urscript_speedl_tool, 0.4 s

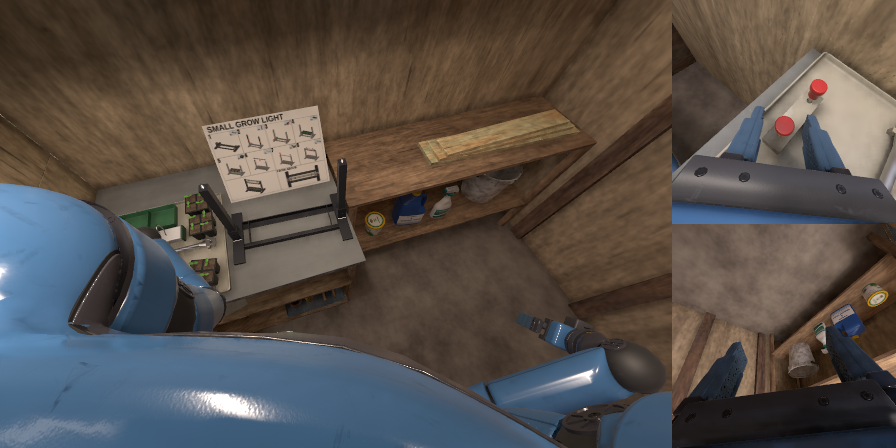R 518 672 99, 19 91 38, -90 0 44, 94. L -649 781 198, -49 65 -59, -77 0 64, 46. Base. Camera 852, 0 86 51, 100 0 0

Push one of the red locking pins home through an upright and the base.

speedl(in_tool([0.000, 0.000, 0.000, 0.00, 0.00, 0.00]), a=5) # right
rq_move(0) # right
speedl(in_tool([-0.001, 0.000, 0.000, 0.00, 0.02, 0.00]), a=5) # left
rq_move(255) # left
set_base([0.000, 0.000, 0.000])
